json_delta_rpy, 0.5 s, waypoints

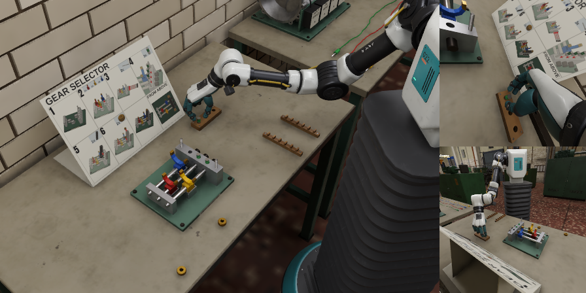R 570 -365 898, 0 0 -100, 100 1 0, 23, tips 15 28 125, 24 66 126, 7 65 125, -9 40 66, -21 39 59. Base. Camera 650 798 1954, -9 -69 -72, -99 12 1

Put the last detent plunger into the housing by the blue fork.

{"arm": {"position": {"x": 0.0, "y": -0.3, "z": -8.2}, "rotation": {"roll": -0.1, "pitch": 0.0, "yaw": 0.0}, "thumb": {"thumb_x": 0.1, "thumb_y": -0.3, "thumb_z": 0.0}, "index": {"index_x": 0.0, "index_y": 0.1, "index_z": 0.0}, "middle": {"middle_x": 0.0, "middle_y": 0.7, "middle_z": 0.0}, "ring": {"ring_x": 0.0, "ring_y": 0.1, "ring_z": 0.0}, "little": {"little_x": 0.2, "little_y": -0.1, "little_z": 0.0}}, "base": {"forward": 0.1, "left": -0.3, "turn_left": 0.0}}
